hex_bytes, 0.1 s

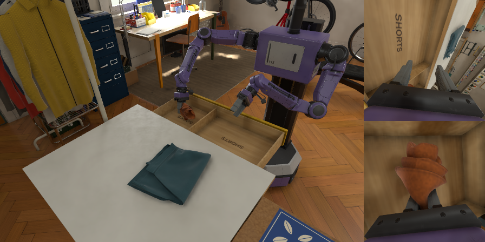R -46 822 1184, -7 91 -41, -62 -36 -70, 19. L 252 717 1008, -65 57 -51, -38 -82 -43, 60. Base. Camera 1567, -3 60 80, 100 5 0

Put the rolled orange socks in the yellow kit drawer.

7F879C82A8108027FFDB48008008008008008005C9800800800
